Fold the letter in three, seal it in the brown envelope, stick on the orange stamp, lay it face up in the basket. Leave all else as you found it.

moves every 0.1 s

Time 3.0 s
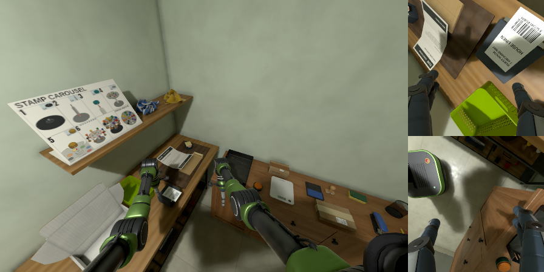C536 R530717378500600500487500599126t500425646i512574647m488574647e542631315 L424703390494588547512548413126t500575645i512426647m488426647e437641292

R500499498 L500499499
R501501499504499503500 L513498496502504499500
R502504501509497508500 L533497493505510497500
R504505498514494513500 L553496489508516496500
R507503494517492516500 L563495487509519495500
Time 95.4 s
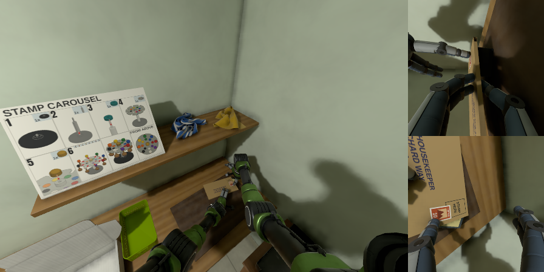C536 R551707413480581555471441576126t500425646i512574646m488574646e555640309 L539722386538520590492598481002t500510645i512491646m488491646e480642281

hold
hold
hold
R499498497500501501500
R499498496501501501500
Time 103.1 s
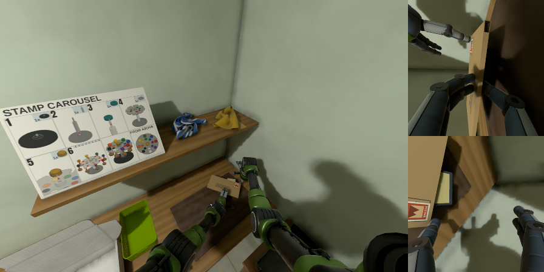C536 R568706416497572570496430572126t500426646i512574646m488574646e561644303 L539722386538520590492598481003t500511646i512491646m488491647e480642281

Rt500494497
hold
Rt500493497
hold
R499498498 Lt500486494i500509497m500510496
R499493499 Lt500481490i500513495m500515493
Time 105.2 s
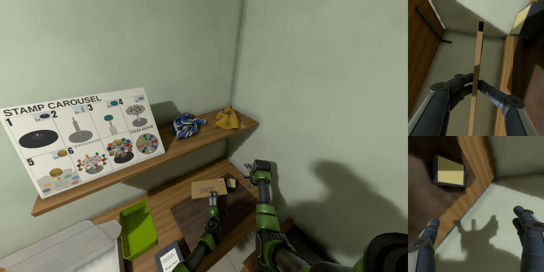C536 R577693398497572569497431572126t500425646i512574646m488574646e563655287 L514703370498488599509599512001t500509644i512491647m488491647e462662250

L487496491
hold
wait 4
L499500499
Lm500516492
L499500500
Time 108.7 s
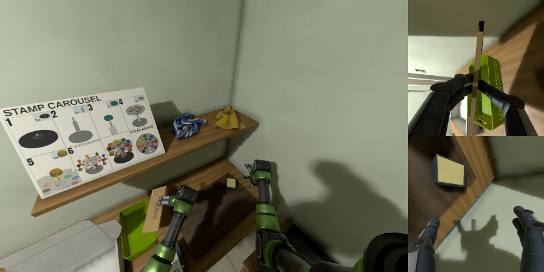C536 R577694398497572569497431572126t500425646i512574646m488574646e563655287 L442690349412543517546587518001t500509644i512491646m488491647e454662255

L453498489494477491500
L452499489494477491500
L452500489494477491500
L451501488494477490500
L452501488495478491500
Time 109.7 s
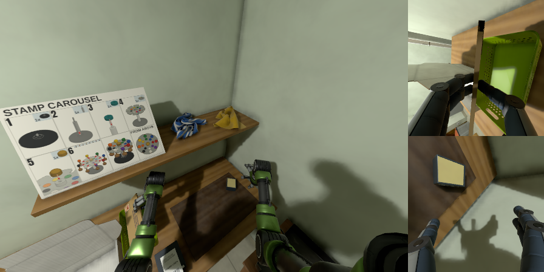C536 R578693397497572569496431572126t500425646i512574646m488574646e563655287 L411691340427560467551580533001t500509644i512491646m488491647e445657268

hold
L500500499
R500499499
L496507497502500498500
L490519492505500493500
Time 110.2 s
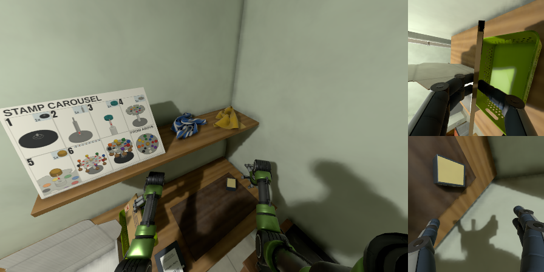C536 R578694397497572569496431572126t500425646i512574646m488574646e563655287 L411692340428561467552579533001t500509644i512491646m488491647e444658267

L482531487508500488500
L476536483510500484500
L474537482511500483500
L475535483510500484500t500486494m500517491
L481532487508500487500
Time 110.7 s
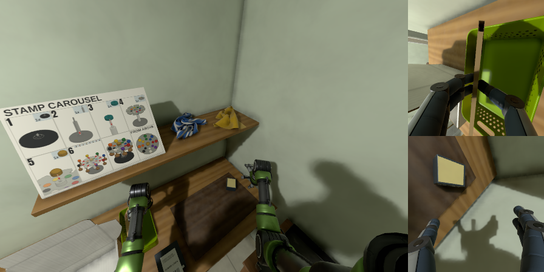C536 R578693398497572569496431572126t500425646i512574646m488574646e563655287 L402707335442578476566562542001t500509645i512491646m488491647e441661257

L488528492
L494521496
L498512498
hold
hold
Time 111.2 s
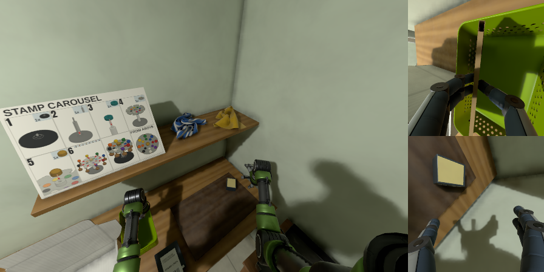C536 R578693398497572569496431572126t500425646i512574646m488574646e563655287 L400714333446581478569557544001t500510645i512491646m488491647e439662254

hold
hold
L500499499501500499500t500492497i500508497m500509496
L501500500501500498500t500501500i500501500m500501500
L501500500501500497500t500502500i500499500m500499500
L501500500501500496500t500502500i500497500m500497500
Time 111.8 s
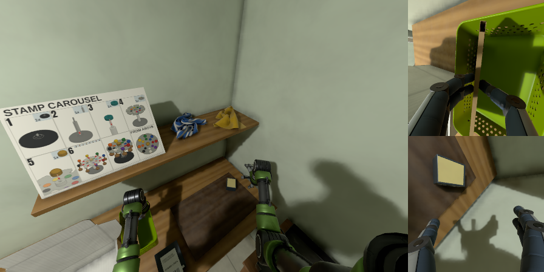C536 R578693398497572569496431572126t500425646i512574646m488574646e563655287 L400714334448583479570556545005t500512645i512490647m488490647e439662254

L501500500501500496500t500503499i500496499m500496499
L501500500501500495500t500508500i500492500m500491500
L501500500501499495500t500516500i500484500m500484500
L501500500501499495500t500522501i500478500m500478500
L501500501501499495500t500526501i500474500m500474500
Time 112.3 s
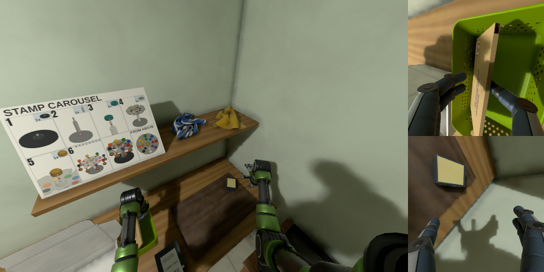C536 R578693398497572569496431572126t500425646i512574646m488574646e563655287 L401714334454586480573550546043t500531646i512471647m488471647e438662254

L501500501501499495500t500527500i500472500m500473500
L501501500501499495500t500528500i500472500m500472500
L501501500501499495500t500522499i500477499m500478499
L501502499501499495500i500486499m500486499
L501502500
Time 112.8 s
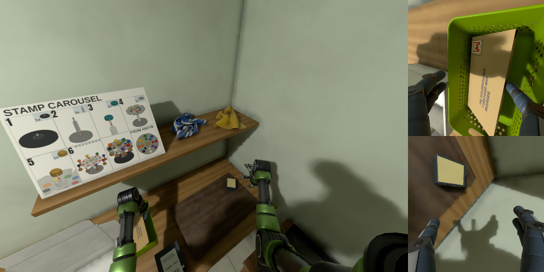C536 R578693398497572569496431572126t500425646i512574646m488574646e563655287 L402715335460589480576545547110t500564645i512437647m488438647e437662255

L501502500500500496500t500502500i500498500
L501502500501500495500
L501502500501499495500
L501502499501499495500t500499500
L501502500500499496500
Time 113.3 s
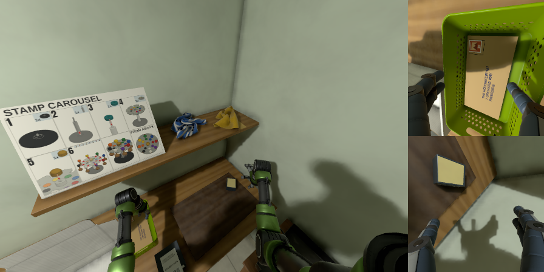C536 R578693398497572569496431572126t500425646i512574646m488574646e563655287 L402716335465592481578540548112t500565645i512436647m488436647e437661255

L500502499500499496500
L500502500
L500502499
L501502500
hold
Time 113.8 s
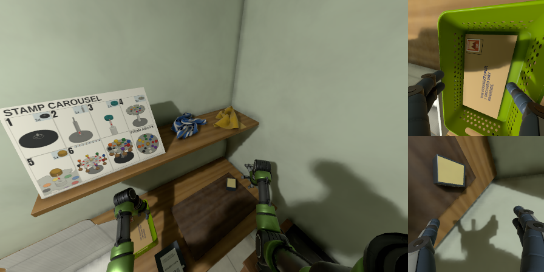C536 R578693398497572569496431572126t500425646i512574646m488574646e563655287 L402717335468593480579537549111t500565645i512436647m488436647e436661256

L501501499
L501501499
L501502499
L501502500
hold
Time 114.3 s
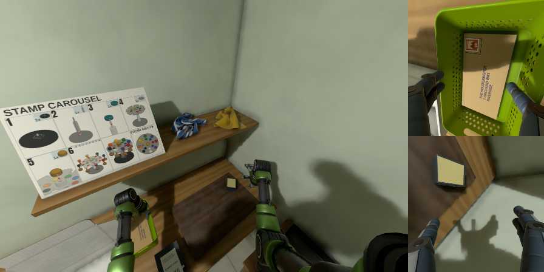C536 R578693398497572569496431572126t500425646i512574646m488574646e563655287 L403718335468593480579537549111t500565645i512436647m488436647e436661256

L500501500
hold
L501501499
L501501499t500501500
hold
L501501500
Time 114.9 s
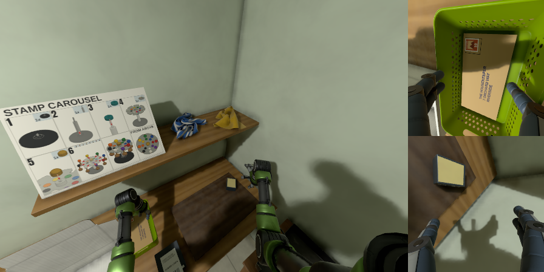C536 R578693398497572569496431572126t500425646i512574646m488574646e563655287 L403718336468593480579537549112t500565645i512436647m488436647e436661256

L501501500
L501501500
L501501500
hold
hold
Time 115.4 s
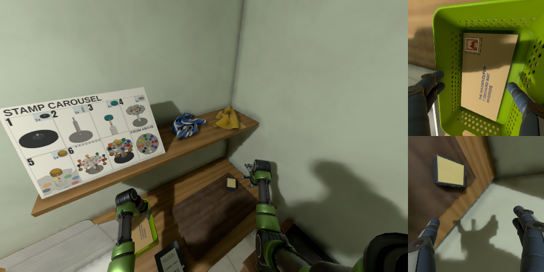C536 R578693398497572569496431572126t500425646i512574646m488574646e563655287 L403719336468593480579537549112t500565645i512436647m488436647e436661256

hold
L501491500t500499500
L501481500
L501466502
L502455504
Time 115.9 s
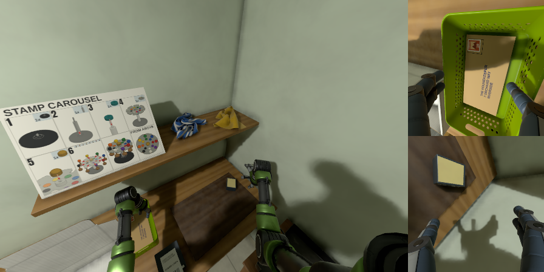C536 R578693398497572569496431572126t500425646i512574646m488574646e563655287 L404713336468593480579537549111t500564645i512436647m488436647e436661257

L508451507t500501500
L515453510
L521465511
L523476511
L517488508
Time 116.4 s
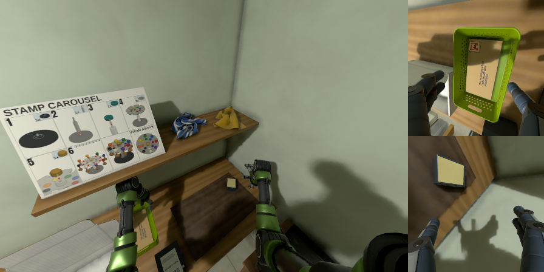C536 R578693398497572569496431572126t500425646i512574646m488574646e563655287 L409698340468593481579537549112t500566645i512436647m488436647e436660261

hold
hold
L501499499
hold
hold
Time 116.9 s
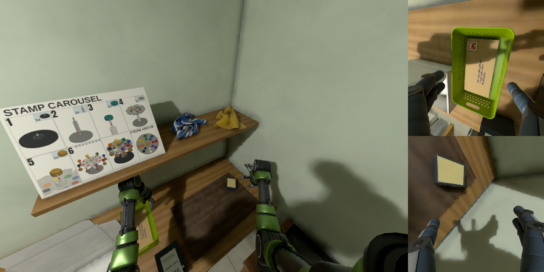C536 R578693397497572569496431572126t500425646i512574646m488574646e563655287 L412697341468593480579537549112t500566645i512436647m488436647e437659262

hold
hold
hold
hold
hold
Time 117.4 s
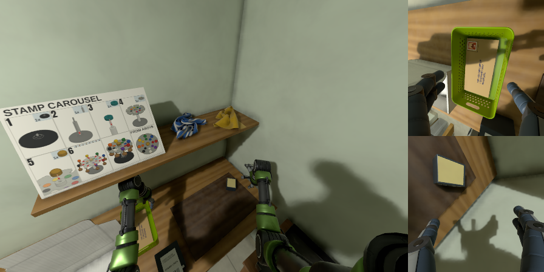C536 R578693397497572569496431572126t500425646i512574646m488574646e563655287 L412697341468593480579537549112t500566645i512436647m488436647e437659262

done
